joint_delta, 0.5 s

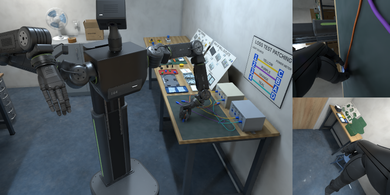R joints 33 123 0 121 -63 70 -152, 360 -349 482, 0 0 -100, 100 0 0, 81, tips 13 -10 103, 18 89 104, 3 90 105, -11 90 102, -24 88 86. L joints 65 93 -127 99 -30 60 -26, 194 362 11, 42 -59 -69, 81 58 0, 9, tips 12 -24 105, 13 -56 105, 6 -37 62, -8 -34 56, -18 -33 50. Torso joints 761. Base. Camera 967 -453 836, -71 48 -52, 57 82 -1

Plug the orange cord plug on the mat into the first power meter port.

R499500501500500500500500 L499499499499504499496491t500491500i501510500m499500500r500500499l500500500 B500500500
